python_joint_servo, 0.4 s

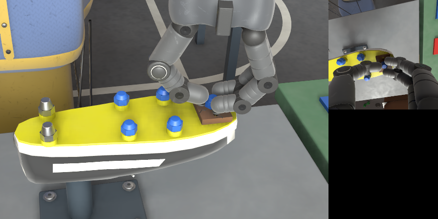R joints 129 -10 -102 96 -66 35 122, 549 331 176, 0 0 -100, 20 98 0, 3, tips 0 -15 157, 15 12 160, -15 10 159. Torso joints 548. Camera 1050 174 568, -77 16 -61, 17 99 4
arm.servo_j([2.243, -0.180, -1.776, 1.677, -1.151, 0.617, 2.121])
arm.gripper.move(0.003)
arm.move_thumb(0.000, -0.015, 0.157)
arm.move_index(0.015, 0.012, 0.160)
arm.move_middle(-0.015, 0.010, 0.159)
torso.move(0.548)

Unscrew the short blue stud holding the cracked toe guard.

arm.servo_j([2.333, -0.197, -1.872, 1.691, -0.995, 0.680, 1.342])
arm.gripper.move(0.000)
arm.move_thumb(0.000, -0.011, 0.156)
arm.move_index(0.015, 0.007, 0.158)
arm.move_middle(-0.015, 0.007, 0.158)
